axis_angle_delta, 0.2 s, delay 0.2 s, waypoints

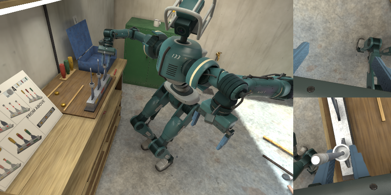R 363 -337 927, 32 37 -87, 77 -64 0, 27. L 310 471 1044, 0 0 -100, 0 -100 0, 110. Base. Camera 755 639 1481, -50 -61 -61, -82 55 13

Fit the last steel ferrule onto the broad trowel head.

right position: 0.0 0.0 0.0; rotation: -0.20 0.27 0.94 0.2; gripper: 3.9
base: 0.0 0.0 0.0
